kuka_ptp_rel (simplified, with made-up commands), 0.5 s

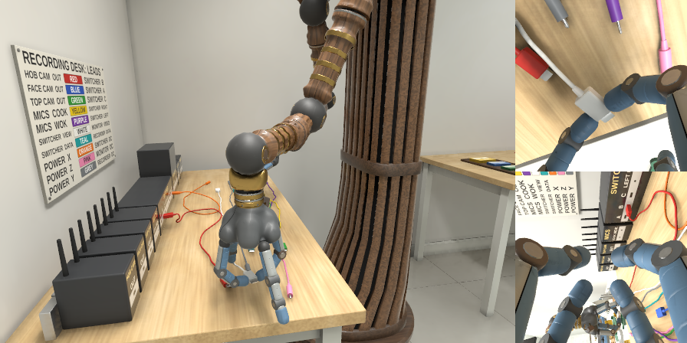R joints -54 -36 5 107 -113 -21 -14, 441 -4 176, 85 50 -15, -45 56 -69, 38, tips 0 -29 179, 29 0 179, 0 28 179, -28 0 179. L joints -12 21 71 83 -20 -90 -39, 491 588 41, 0 0 -100, -95 -32 0, 17, tips 0 18 162, 116 0 176, 0 -19 161, -124 0 174. Torso joints 599. Base. Camera 556 1164 436, -14 -96 -25, -99 15 -3

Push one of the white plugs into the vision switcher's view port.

R: PTP_REL {A1 -0.07, A2 0.05, A3 0.02, A4 -0.11, A5 -0.04, A6 -0.05, A7 0.07}
R: GRIP(38.2)
L: PTP_REL {A1 1.33, A2 0.56, A3 0.61, A4 -4.88, A5 -0.67, A6 4.57, A7 -0.18}
L: GRIP(2.1)
